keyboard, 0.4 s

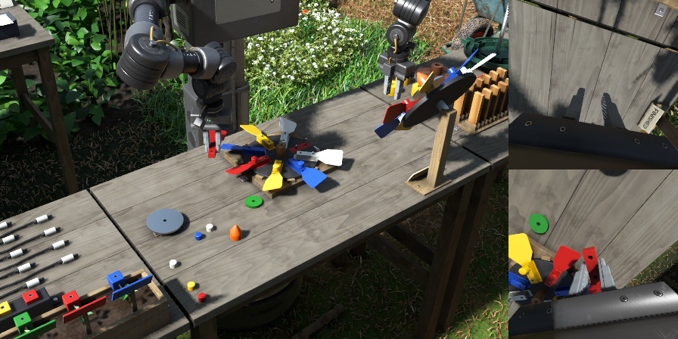R -118 999 1465, 0 100 0, -100 0 8, 19. L 439 974 1734, 0 100 0, 61 0 -80, 32. Base. Camera 1119, 0 59 81, 100 0 0

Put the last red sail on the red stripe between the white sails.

R> d94 w49 e18 x19
